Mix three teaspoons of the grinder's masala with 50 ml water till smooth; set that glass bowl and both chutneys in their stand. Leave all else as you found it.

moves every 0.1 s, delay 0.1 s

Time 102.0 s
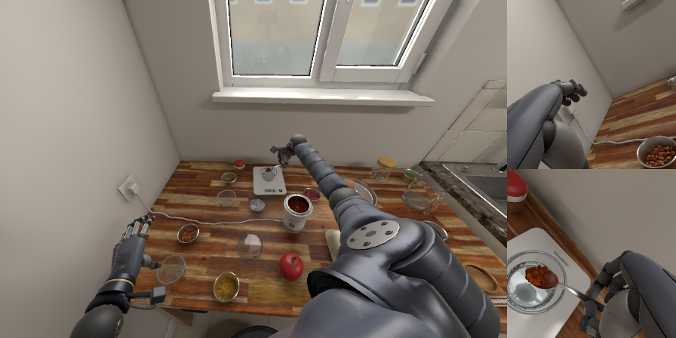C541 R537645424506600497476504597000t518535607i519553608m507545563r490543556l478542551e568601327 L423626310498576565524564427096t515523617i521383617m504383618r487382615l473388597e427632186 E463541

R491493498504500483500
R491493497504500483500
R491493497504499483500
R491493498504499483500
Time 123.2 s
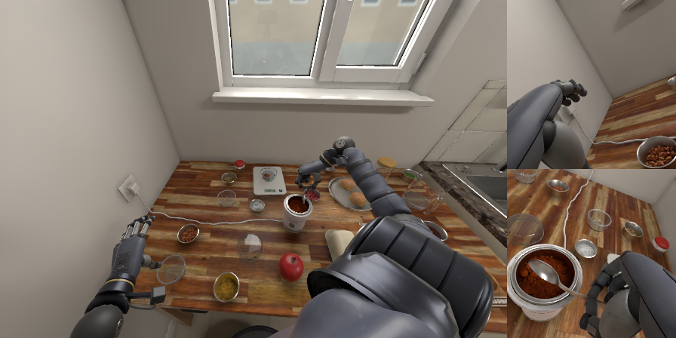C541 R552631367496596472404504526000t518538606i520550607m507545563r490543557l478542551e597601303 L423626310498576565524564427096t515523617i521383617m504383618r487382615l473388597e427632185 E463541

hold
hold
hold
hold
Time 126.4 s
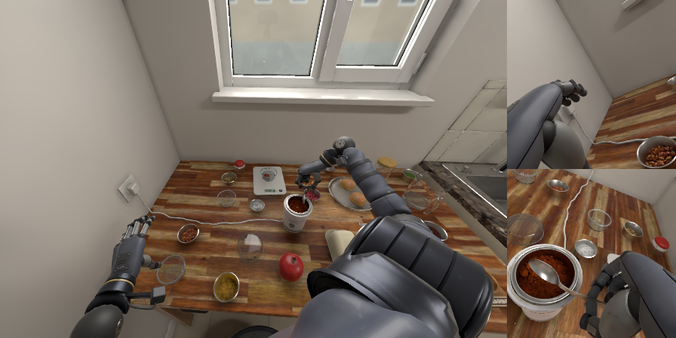C541 R552631367496596472404504526000t518538606i520550607m507545563r490543557l478542551e597601303 L423626310498576565524564427096t515523617i521383617m504383618r487382615l473388597e427632185 E463541

R499479499
R494468496499501498500
R488464492498502496500
R477474487497504493500
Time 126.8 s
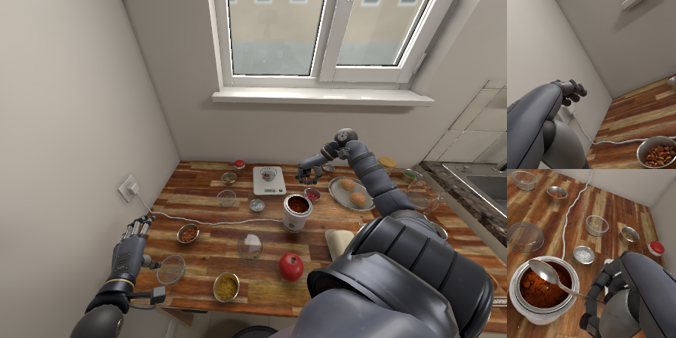C541 R550621366498596472404506527000t518538606i520550607m507545563r490543557l478542551e597598305 L423626310498576565524564427096t515523617i521383617m504383618r487382615l473388597e427632185 E463541

R466490481496506490500t501504499i501496497r500500499
R460506479496506489500t501505498i501495496
R459515479496506490500t501506498m500500499
R458519479496506491500t501507497i501494496
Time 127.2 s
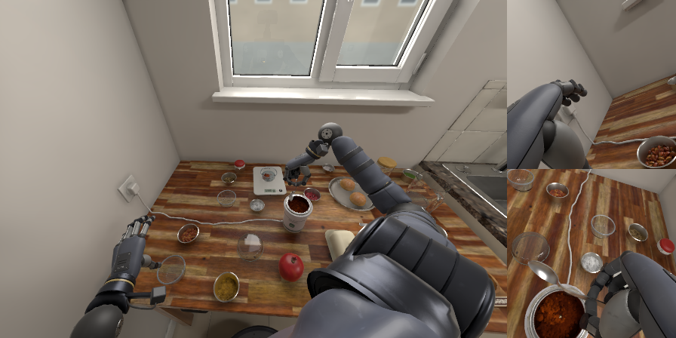C541 R536619358509594466408521534000t518538606i520550607m507545564r490543556l478542551e598595308 L423626310498576565524564427096t515523617i521383617m504383618r487382615l473388597e427632186 E463541

R457519479496505492500t501508497i501493496e485507512
R457518479496505492500t502508496i502492495e479511514
R456518480497505492500e474514514
R456518480497505493500t502508496i500491494e469517513
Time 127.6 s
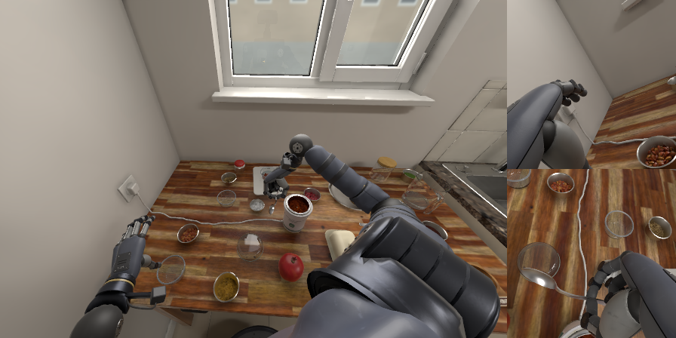C541 R518626349519590460415535539000t518539606i520550607m507545563r490543556l478542551e591598313 L423626310498576565524564427096t515523617i521383617m504383618r487382615l473388597e427632185 E463541

R457517480496505493500
R457517480496504493500
R457517480496504493500
R456516480496504493500e462510512
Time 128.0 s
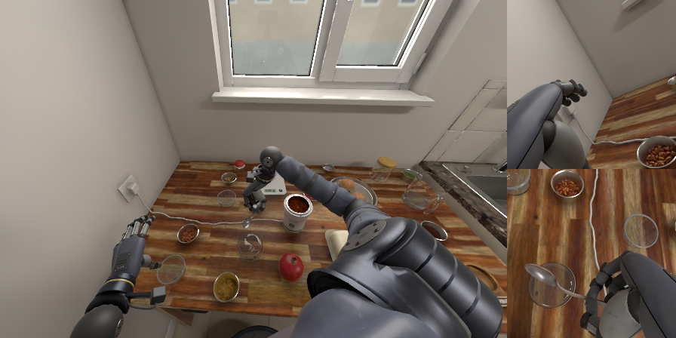C541 R502633341525585454422546542000t518539606i520550607m507545563r490543556l478542551e576605319 L423626310498576565524564427096t515523617i521383617m504383618r487382615l473388597e427632185 E463541

R457517480496505493500e462508510
R459518481496505494500
R461520480496504494500
R462524481496504494500
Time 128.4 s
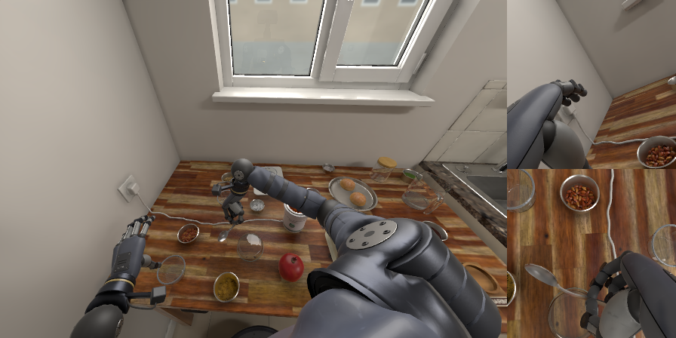C541 R484641332530579447430556544000t518539606i520550607m507545563r490543556l478542551e559610322 L423626310498576565524564427096t515523617i521383617m504383618r487382615l473388597e427632185 E463541

R462529481496504495500
R467531484496504495500
R475531487497503496500
R485528492
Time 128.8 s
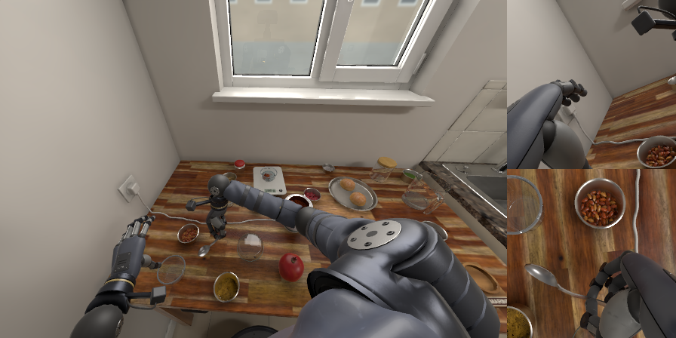C541 R467654324535572439439566543000t518539606i520550607m507545563r490543556l478542551e542616320 L423626310498576565524564427096t515523617i521383617m504383618r487382615l473388597e428632185 E463541

R494524496
R500518499500500500500
R501513500
R500509500
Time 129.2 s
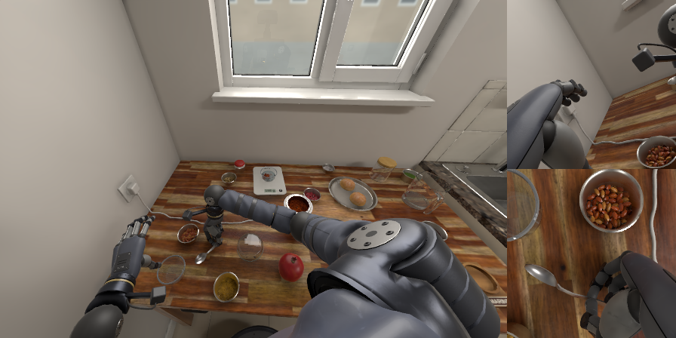C541 R464663322535571439440567543000t518539606i520550607m507545563r490543556l478542551e538618317 L423626310498576565524564427096t515523617i521383617m504383618r487382615l473388597e427632185 E463541

R500505500
R500502500
hold
hold
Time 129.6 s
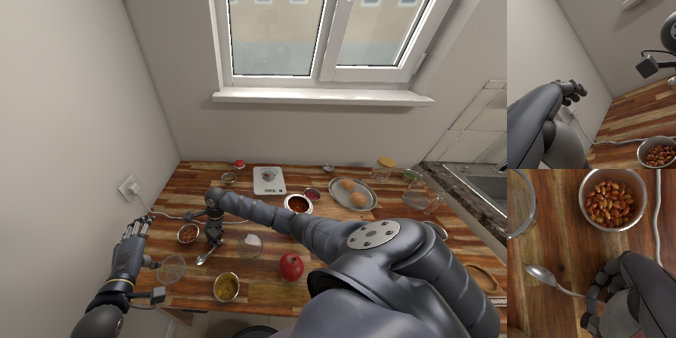C541 R464665322535571439440567543000t518539606i520550607m507545563r490543556l478542551e538619316 L423626310498576565524564427096t515523617i521383617m504383618r487382615l473388597e427632185 E463541

hold
Rt501505498i500496497
Rt501500500i500499500
Rt500498500i500501500
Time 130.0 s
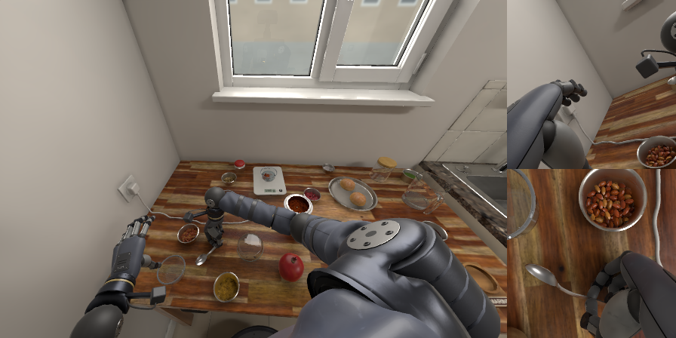C541 R464665322535571439440567543000t518539606i520550607m507545563r490543556l478542551e538619316 L423626310498576565524564427096t515523617i521383617m504383618r487382615l473388597e427632185 E463541

Rt500497500i500502500
Rt500497500i500503500
Rt500493501i500511500m500499503r500499502l500500501
Rt500490500i499514500m500499507r500500504l500500503
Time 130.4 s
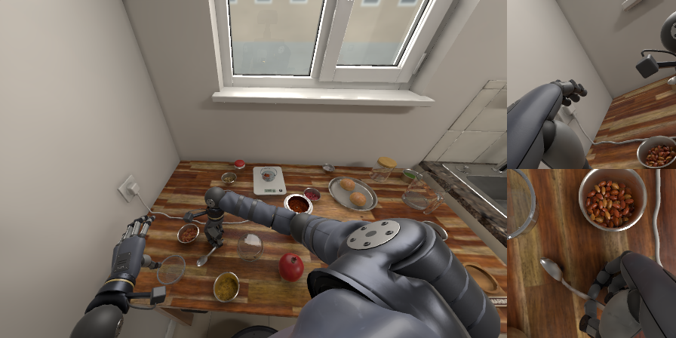C541 R464665322535571439440567543000t518535606i520554608m507545563r490543556l478542551e538619316 L423626310498576565524564427096t515523617i521383617m504383618r487382615l473388597e427632185 E463541

Rt500494500i499511500m499499509r500499504l501498505
Rl501499503
Ri499503501m499500505r500497504l501498505
Ri498503501m500500503r500498504
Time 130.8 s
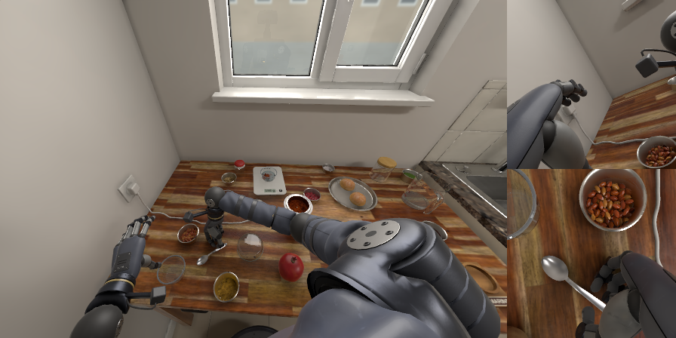C541 R464665322535571439440567543011t518528606i519564607m506543572r490542561l478540555e538619316 L423626310498576565524564427096t515523617i521383617m504383618r487382615l473388597e427632186 E463541

Rr500499504
Ri498504501
Ri498504501r500500502
hold
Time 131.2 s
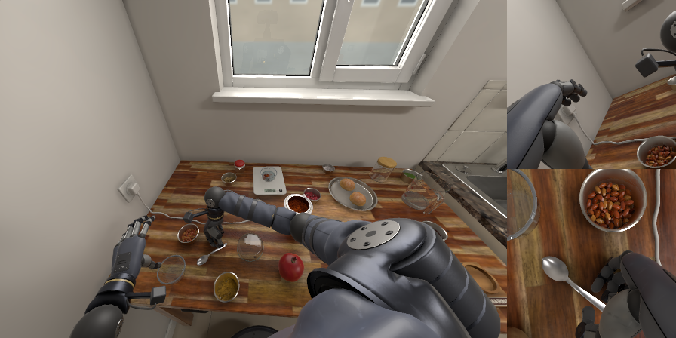C541 R464665322535571439439567543011t518528606i518565607m506543574r490540565l478539559e538619316 L423626310498576565524564427096t515523617i521383617m504383618r487382615l473388597e427632186 E463541

Rt499498500i498506501l500500501
R501498501
R501494501i498506501
R500491501500501500500i498504501
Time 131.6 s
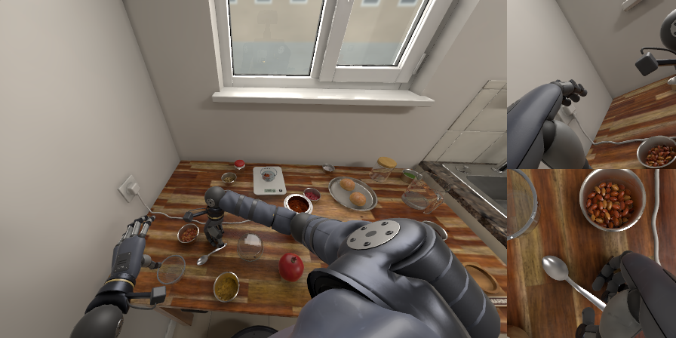C541 R464664322535571439440567544015t517526606i517569608m506543574r490540566l478539560e538618316 L423626310498576565524564427096t515523617i521383617m504383618r487382615l473388597e427632186 E463541

R500490500501500501500i500499500
R500492499502500503500i500497500
R500493499503501504500
R501494500504501506500i500498499
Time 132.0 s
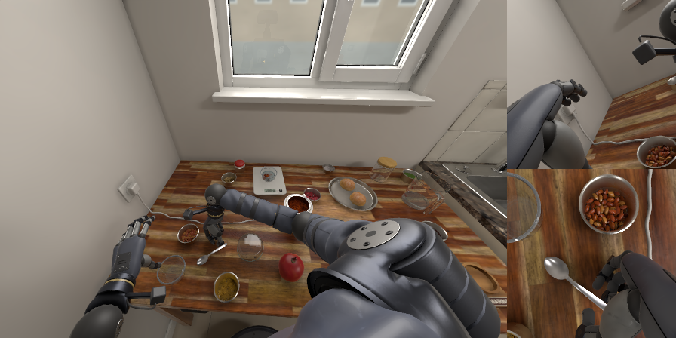C541 R464661322532573440438564545015t517526606i517569608m506543574r490540566l478539560e540618317 L423626310498576565524564427096t515523617i521383617m504383618r487382615l473388597e427632185 E463541

R501494501505501508500
R500495501507502511500
R500496500509503512500
R501496499509503513500
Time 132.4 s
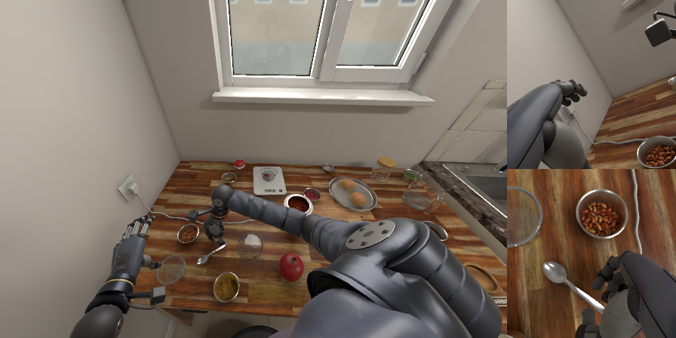C541 R464659323520582447431551552014t517526606i517568607m506543574r490540566l478539560e546619315 L423626310498576565524564427096t515523617i521383617m504383618r487382615l473388597e427632185 E463541

R502496500509502514500
R501497500509502514500
R501497500508502512500
R501498500508502511500
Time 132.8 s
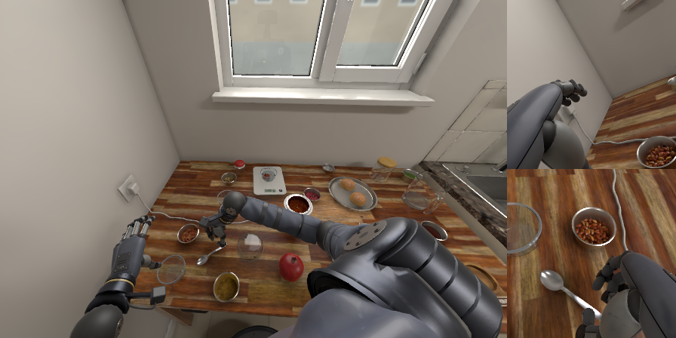C541 R463658323503590457426531560014t517526606i517568607m506543574r490540566l478539560e557621310 L423626310498576565524564427096t515523617i521383617m504383618r487382615l473388597e427632185 E463541

R501498500508502511500
R501498500507502511500
R501499500507502510500
R500499499506502508500
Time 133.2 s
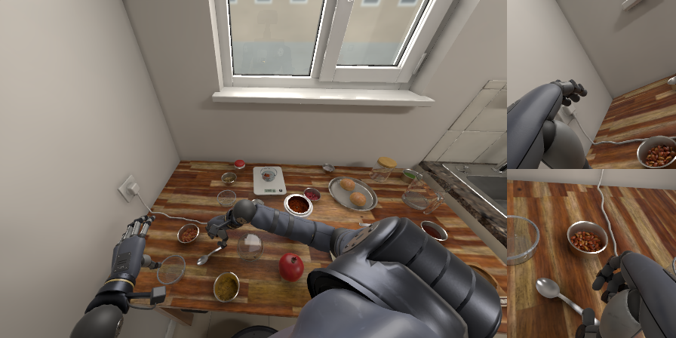C541 R463656324485594469424509565014t517526606i517568607m506543574r490540566l478539560e566622305 L423626310498576565524564427096t515523617i521383617m504383618r487382615l473388597e427632185 E463541

R500499500504501506500
hold
hold
R500500500500500501500
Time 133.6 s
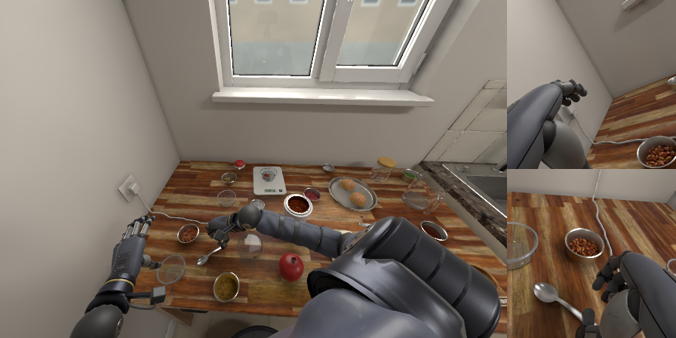C541 R463656324478594474425500566014t517526606i517568607m506543574r490540566l478539560e570622301 L423626310498576565524564427096t515523617i521383617m504383618r487382615l473388597e427632186 E463541

hold
hold
hold
hold
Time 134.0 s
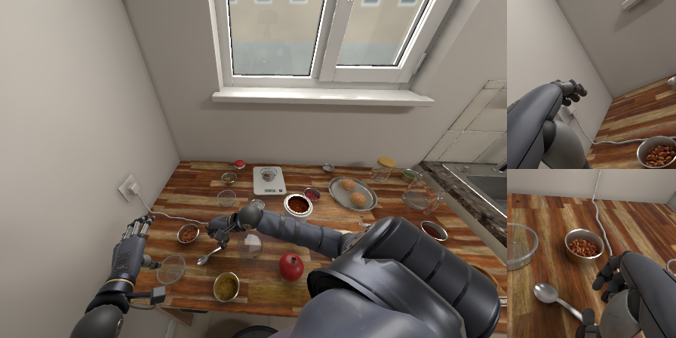C541 R463656324477594474425500566014t517526606i517568607m506543574r490540566l478539560e570622301 L423626310498576565524564427096t515523617i521383617m504383618r487382615l473388597e427632185 E463541

hold
hold
hold
hold
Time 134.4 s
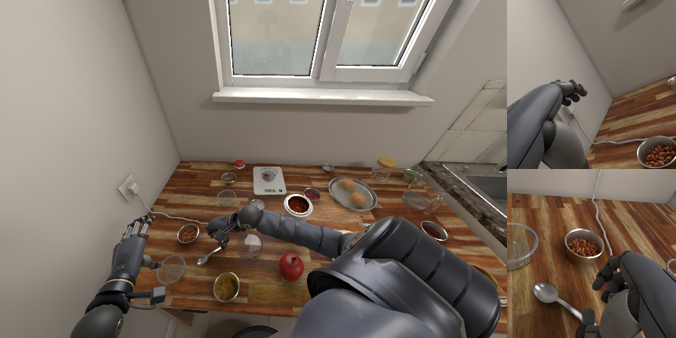C541 R463656324477594474425500566014t517526606i517568607m506543574r490540566l478539560e570622301 L423626310498576565524564427096t515523617i521383617m504383618r487382615l473388597e427632185 E463541

hold
hold
hold
hold
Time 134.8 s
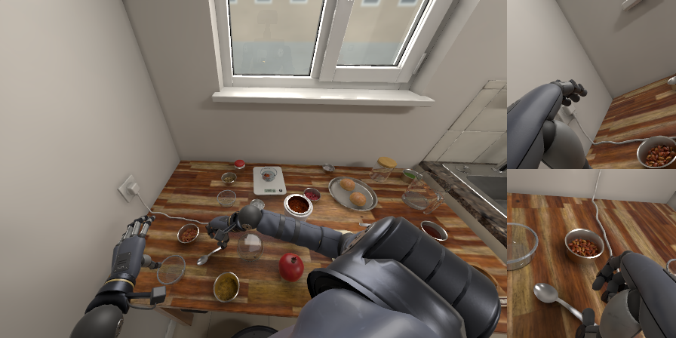C541 R463656324477594474425500566014t517526606i517568607m506543574r490540566l478539560e570622301 L423626310498576565524564427096t515523617i521383617m504383618r487382615l473388597e427632185 E463541

hold
hold
hold
hold
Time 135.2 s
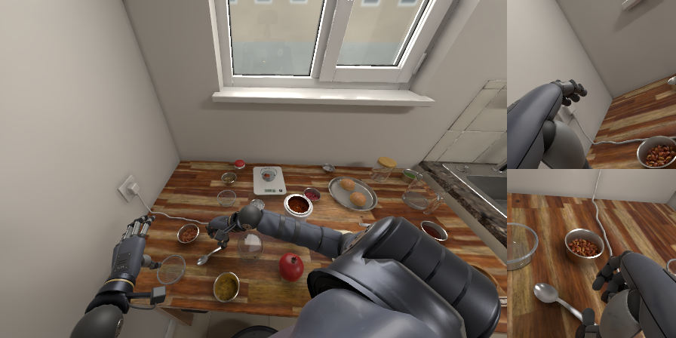C541 R463656324477594474425500566014t517526606i517568607m506543574r490540566l478539560e570622301 L423626310498576565524564427096t515523617i521383617m504383618r487382615l473388597e427632185 E463541

hold
hold
hold
hold
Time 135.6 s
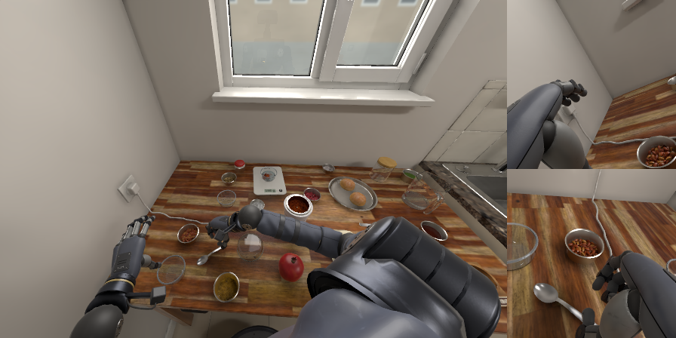C541 R463656324477594474425500566014t517526606i517568607m506543574r490540566l478539560e570622301 L423626310498576565524564427096t515523617i521383617m504383618r487382615l473388597e427632185 E463541

hold
hold
hold
hold
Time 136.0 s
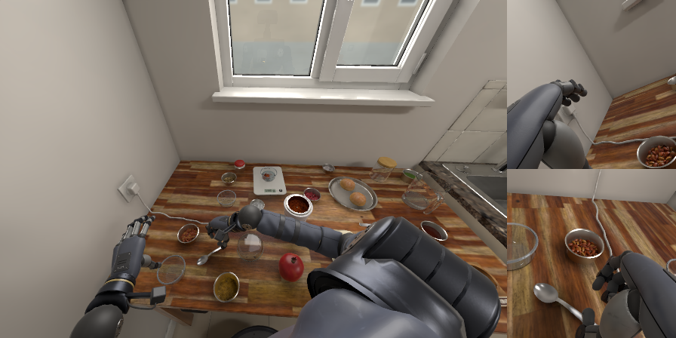C541 R463656324477594474425500566014t517526606i517568607m506543574r490540566l478539560e570622301 L423626310498576565524564427096t515523617i521383617m504383618r487382615l473388597e427632185 E463541

hold
hold
hold
hold
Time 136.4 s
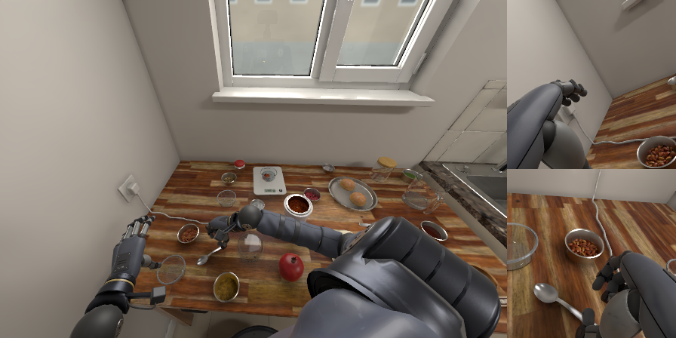C541 R463656324477594474425500566014t517526606i517568607m506543574r490540566l478539560e570622301 L423626310498576565524564427096t515523617i521383617m504383618r487382615l473388597e427632185 E463541

hold
hold
hold
hold
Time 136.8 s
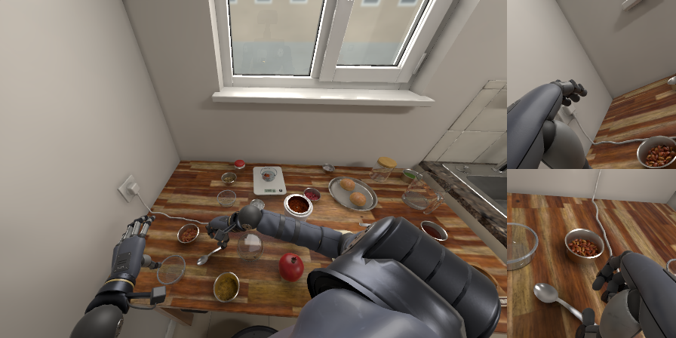C541 R463656324477594474425500566014t517526606i517568607m506543574r490540566l478539560e570622301 L423626310498576565524564427096t515523617i521383617m504383618r487382615l473388597e427632185 E463541

hold
hold
hold
hold
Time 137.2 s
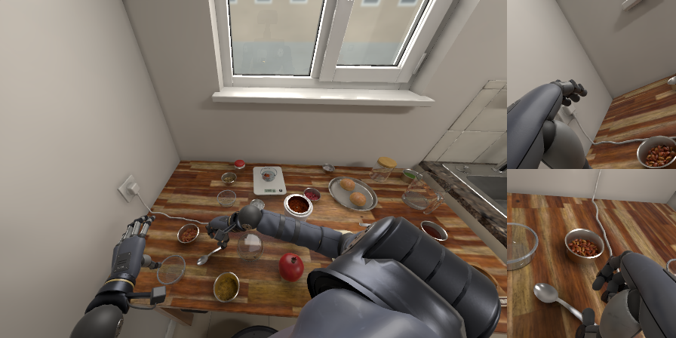C541 R463656324477594474425500566014t517526606i517568607m506543574r490540566l478539560e570622301 L423626310498576565524564427096t515523617i521383617m504383618r487382615l473388597e427632185 E463541

hold
hold
hold
hold
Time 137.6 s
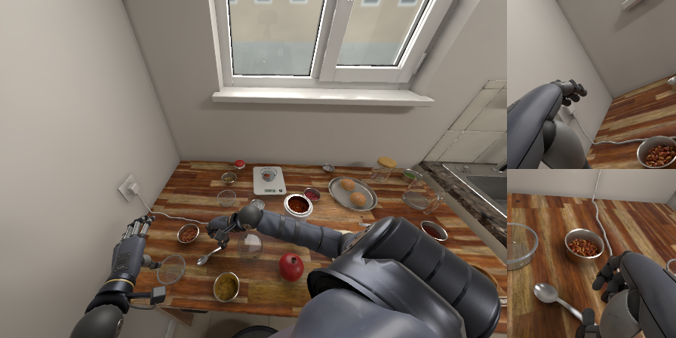C541 R463656324477594474425500566014t517526606i517568607m506543574r490540566l478539560e570622301 L423626310498576565524564427096t515523617i521383617m504383618r487382615l473388597e427632185 E463541

hold
hold
R500501500500501500500
R501503499500503500500
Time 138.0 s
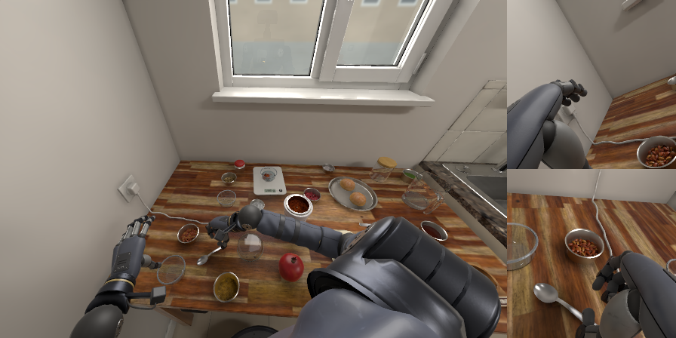C541 R463656324477594474425500566014t517526606i517568607m506543574r490540566l478539560e570622301 L423626310498576565524564427096t515523617i521383617m504383618r487382615l473388597e427632185 E463541

R503505498500506500500
R504508498500509500500
R503511498500511500500
R503515498500509500500
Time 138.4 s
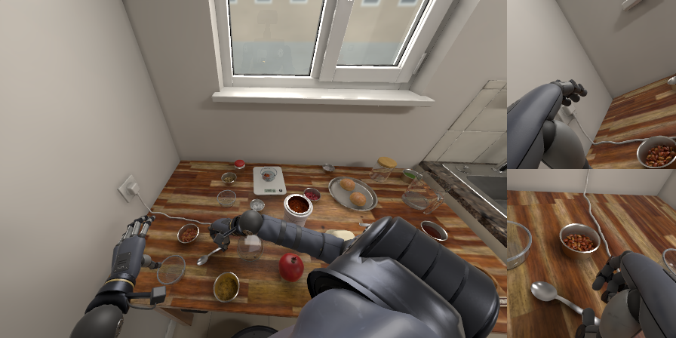C541 R464658323475594476430500572014t517526606i517568607m506543574r490540566l478539560e570624297 L423626310498576565524564427096t515523617i521383617m504383618r487382615l473388597e427632185 E463541

R502517498500506500500
R501518499
R500518500
R500515500
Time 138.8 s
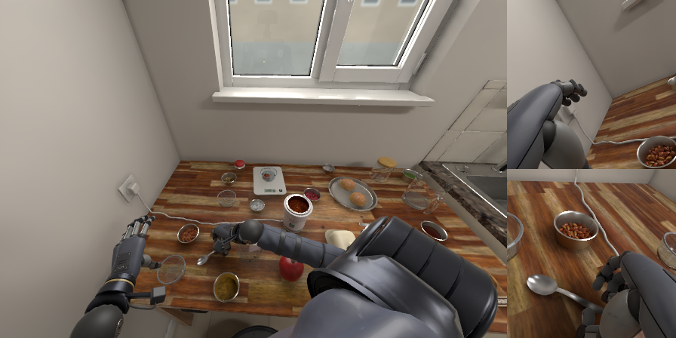C541 R465666323473594478438500578014t517526606i517568607m506543574r490540566l478539560e570627291 L423626310498576565524564427096t515523617i521383617m504383618r487382615l473388597e427632186 E463541

R500510500
R500505500
hold
hold
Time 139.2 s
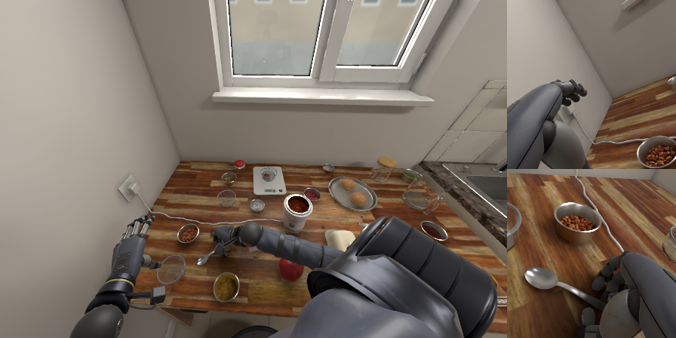C541 R465670323473594479438500578014t517526606i517568607m506543574r490540566l478539560e570627289 L423626310498576565524564427096t515523617i521383617m504383618r487382615l473388597e427632185 E463541

hold
R500500500
R500501499
R500502499
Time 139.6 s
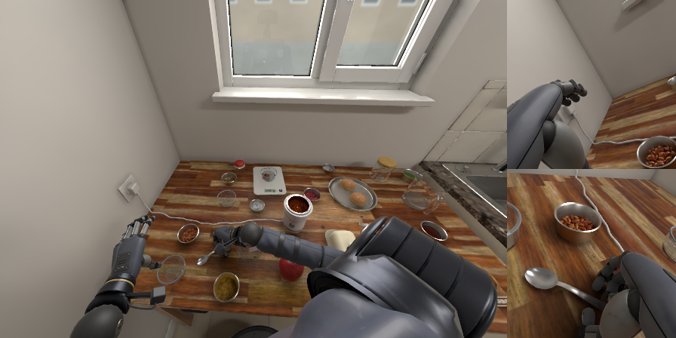C541 R465670323473594479438500578014t517526606i517568607m506543574r490540566l478539560e570627289 L423626310498576565524564427096t515523617i521383617m504383618r487382615l473388597e427632185 E463541

R499503499
R499504499
hold
hold
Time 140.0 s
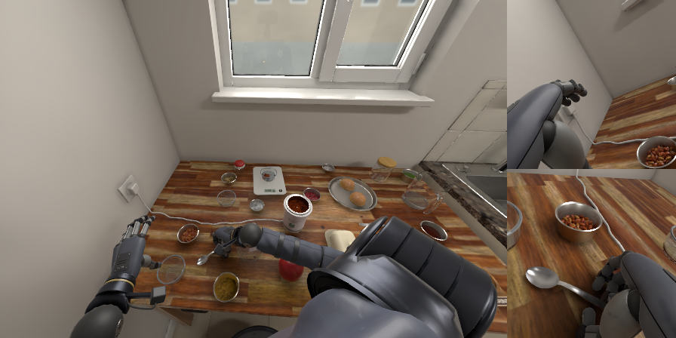C541 R464671323473594479438500578014t517526606i517568607m506543574r490540566l478539560e569627289 L423626310498576565524564427096t515523617i521383617m504383618r487382615l473388597e427632186 E463541

hold
hold
R500503500t501500502i500500501
hold
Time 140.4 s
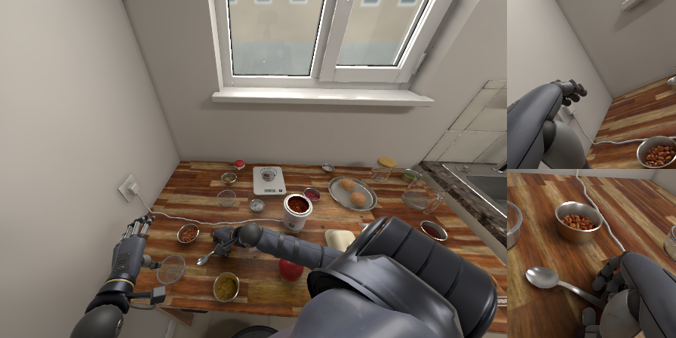C541 R464671323473594479437500578014t517526605i517568607m506543574r490540566l478539560e569627289 L423626310498576565524564427096t515523617i521383617m504383618r487382615l473388597e427632186 E463541

hold
hold
Rt500502501i500497500
Rt500505500i500495500
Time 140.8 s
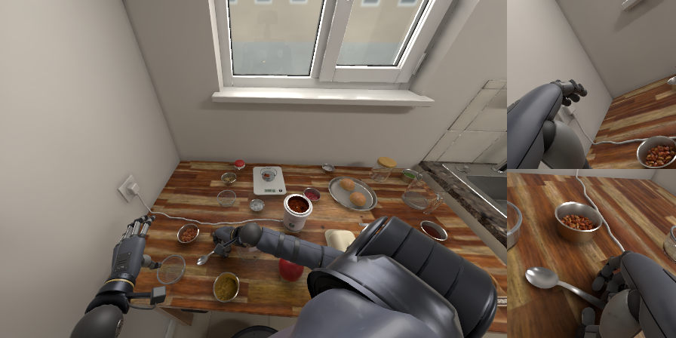C541 R464671323473594479437500578014t517526606i517567608m506543574r490540566l478539560e570627289 L423626310498576565524564427096t515523617i521383617m504383618r487382615l473388597e427632186 E463541

hold
Ri501495500
Ri501495500
Rt500502500i501495500
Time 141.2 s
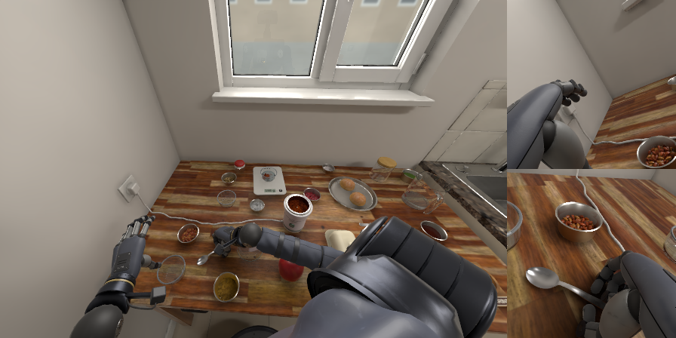C541 R464671323473594479437500578008t518530606i518563608m506543574r490540566l478539560e570627289 L423626310498576565524564427096t515523617i521383617m504383618r487382615l473388597e427632186 E463541

Rt499502500i500495500
Rt500503500i500495500
Rt499504500i500495500
Ri501495500
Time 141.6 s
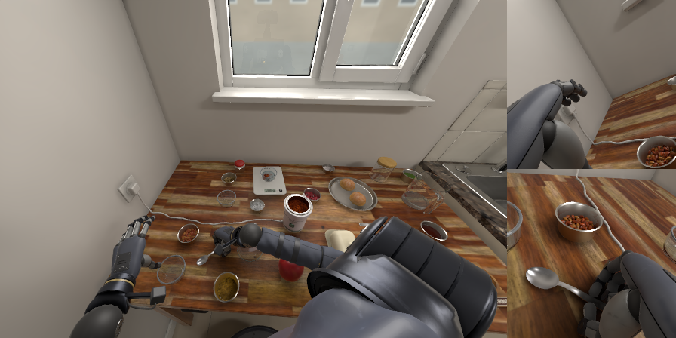C541 R464671323473594479438500578001t518533606i519556608m506543574r490540566l478539560e570627289 L423626310498576565524564427096t515523617i521383617m504383618r487382615l473388597e427632186 E463541

Rt500500501i500498500
Rt500502499i500498498r500500499l501500499
Rt500503499i500498498m500500498r500500497l501500498
R500502499t500504499i501496499m500500497l501500497
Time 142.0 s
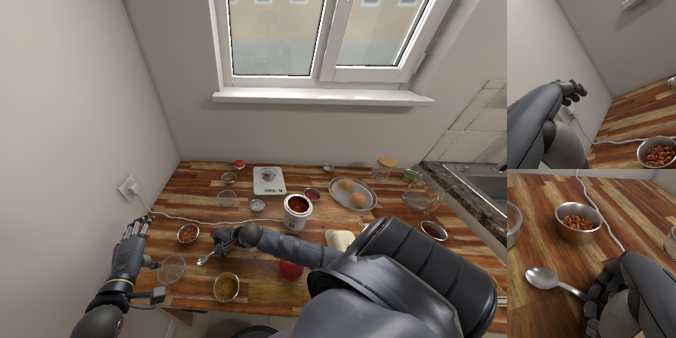C541 R464671323473594479438500578000t518534606i519554607m506543574r490540566l479539559e570627289 L423626310498576565524564427096t515523617i521383617m504383618r487382615l473388597e427632186 E463541

R500500500m500500497r500500497
R500497500500501499500i501496499m500500497r500501498l500501498
R500495500
R500489499t500504498i500496498m500500498r500501499l500501499
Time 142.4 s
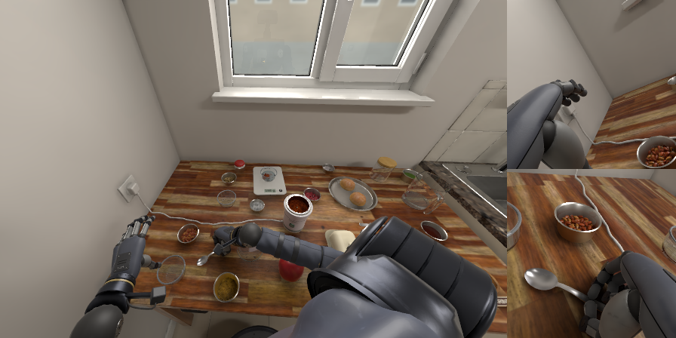C541 R464670323473594479438500578000t518535606i519553608m506543571r490540563l479539557e569627289 L423626310498576565524564427096t515523617i521383617m504383618r487382615l473388597e427632185 E463541

R500484500t500505498i500495498m500500498r500501498l500500498
R500484500i500496498m500500497r500500497l500501498
R500487500t501505498i501496498m500500497r500500497l500501498
R500492500m500500497r500501497l501501498
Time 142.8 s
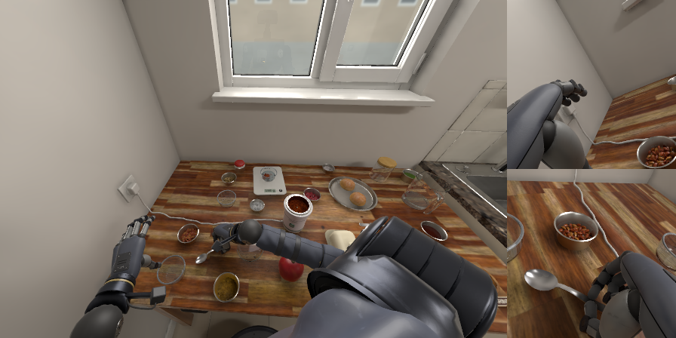C541 R464664323474594479438500579000t517535606i519553608m506544567r490541560l478541554e569627290 L423626310498576565524564427096t515523617i521383617m504383618r487382615l473388597e427632185 E463541

Rm500501498l500501498
hold
hold
hold
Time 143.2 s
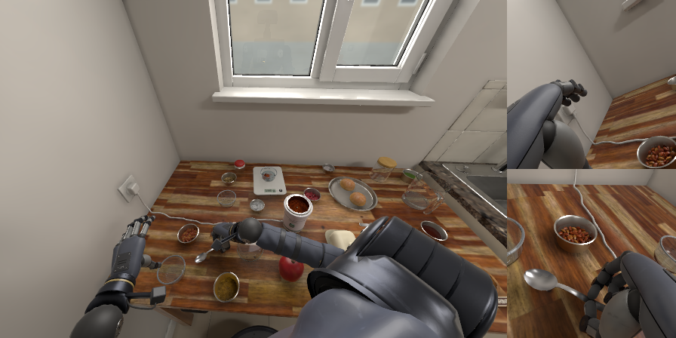C541 R464663323474594479438500579000t518535606i519553608m506544565r490542558l478542552e570627291 L423626310498576565524564427096t515523617i521383617m504383618r487382615l473388597e427632185 E463541

hold
hold
hold
hold
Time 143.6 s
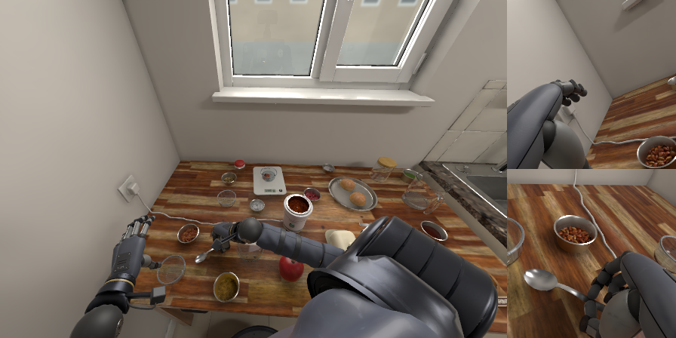C541 R464663323474594479438500579000t518535606i519553608m506544565r490542558l478542552e570627291 L423626310498576565524564427096t515523617i521383617m504383618r487382615l473388597e427632185 E463541

hold
hold
hold
hold
